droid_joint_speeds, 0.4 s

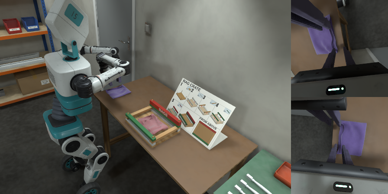R joints 93 -11 -94 87 -100 87 -79, 391 138 74, 24 1 -97, -4 -100 -2, 20. L joints 78 44 -78 94 91 -84 -134, 493 170 57, -1 -24 -97, 4 97 -24, 33. Torso joints 305. Base. Camera -269 -1211 941, 51 66 -56, 81 -59 4

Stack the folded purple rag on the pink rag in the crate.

[-0.11, 0.75, 0.15, 0.20, 0.30, -0.06, -0.63, 0.59, 0.34, 0.10, 0.13, -0.11, 0.12, -0.49, 0.12, 0.61, 0.000, 0.000, 0.000, 0.000]
